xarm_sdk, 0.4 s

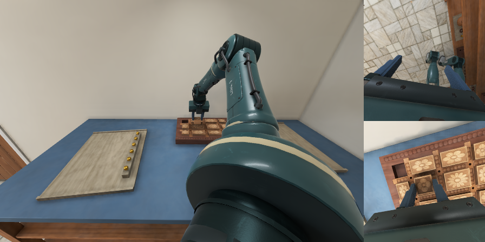R 371 -708 97, 16 -26 -95, -85 -53 1, 42. L 300 280 148, 1 1 -100, 0 -100 -1, 110. Base. Head -57 30. Camera 78 -76 472, 47 -73 -50, -84 -54 0
right.set_servo_cartesian([370.7, -708.1, 96.6, 179.6, -17.7, -58.1])
right.set_gripper_position(323)
left.set_servo_cartesian([299.7, 279.5, 148.2, -179.6, -0.6, 0.0])
left.set_gripper_position(850)
base.move(0.0, 0.0, 0.0)
head.move(-57.2, 29.9)

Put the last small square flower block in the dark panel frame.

right.set_servo_cartesian([459.2, -706.0, 91.3, 179.6, -19.2, -57.0])
right.set_gripper_position(253)
left.set_servo_cartesian([299.7, 279.9, 148.2, -179.6, -0.5, 0.0])
base.move(-0.1, -0.1, 0.0)
head.move(-57.0, 29.8)
